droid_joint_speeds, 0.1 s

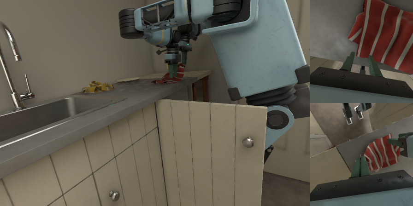R joints 117 55 -95 133 96 -78 -94, 355 -179 1019, 1 18 -98, 16 97 18, 2. L joints 109 11 -97 111 84 -84 99, 362 -20 958, 7 0 -100, -3 -100 0, 40. Torso joints 467. Base. Camera -70 836 1064, 54 -80 -26, -84 -53 -12

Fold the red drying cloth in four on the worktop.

[-0.02, -0.03, -0.01, 0.02, -0.03, 0.01, 0.05, 0.99, -0.08, -0.07, -0.06, -0.05, -0.09, 0.04, 0.03, 0.64, 0.000, 0.000, 0.000, 0.00]
